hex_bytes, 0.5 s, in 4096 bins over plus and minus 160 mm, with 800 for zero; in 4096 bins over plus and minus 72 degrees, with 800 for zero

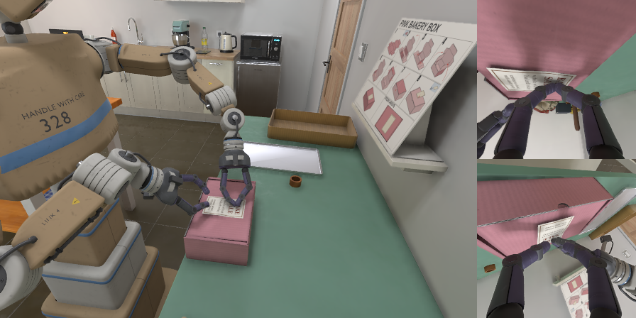R -80 445 530, 69 62 38, -7 -46 89, 20, tips 0 -18 146, 0 18 147. L 6 479 554, 7 78 -62, 99 -1 11, 0, tips 0 4 145, 0 -7 146. Base. Camera 573, 1 52 86, 100 -2 0

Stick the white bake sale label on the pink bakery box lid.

7647B89237BE8E6474D65800800800800800800800800800800800800FFF800800800800800800800800800
